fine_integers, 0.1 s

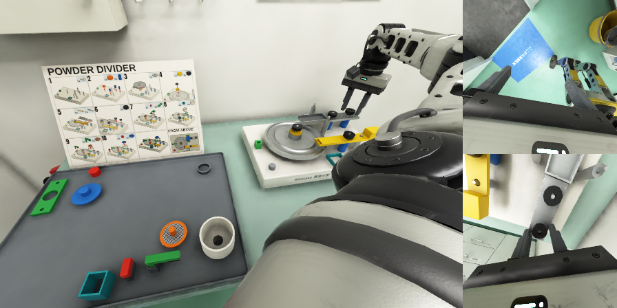R 181 -756 121, 0 0 -100, 100 -9 0, 36. L 215 440 197, 0 0 -100, 0 -100 0, 110. Base. Head -47 42. Camera 97 -61 421, 51 -55 -67, -73 -68 0
18062,-75604,12092,-23179,-21192,-11,3584,21516,43999,19749,-31401,-2,-11,11000,0,0,0,-8227,7320

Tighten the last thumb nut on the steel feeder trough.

18075,-75598,12090,-17714,-25932,-10,3584,21498,43985,19752,-31399,-3,-9,11000,0,-1,3,-8227,7320
